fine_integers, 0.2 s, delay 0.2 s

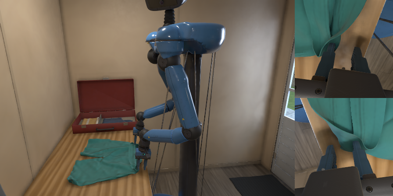R 226 -221 26, 14 -1 -99, 99 0 14, 32. L 226 104 28, 13 1 -99, -99 1 -13, 32. Base. Camera 297 1166 785, -11 -96 -27, -99 12 -2
22612,-22085,2649,21496,21434,1440,3215,22603,10366,2783,-21435,21540,-1397,3171,0,0,0

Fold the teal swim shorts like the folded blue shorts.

20183,-22036,3707,22150,22088,166,3210,20194,10421,3713,-22051,22188,-56,3171,-1,-2,1
